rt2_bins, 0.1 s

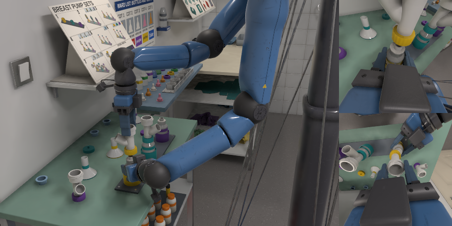R 473 227 1021, 0 0 -100, -9 100 0, 45. L 466 240 886, 64 -66 -39, -72 -70 0, 46. Base. Camera 44 1126 1485, 28 -88 -39, -95 -30 -2

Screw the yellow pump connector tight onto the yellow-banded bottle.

0 127 131 125 128 128 128 159 128 128 128 128 128 128 156 128 128 128
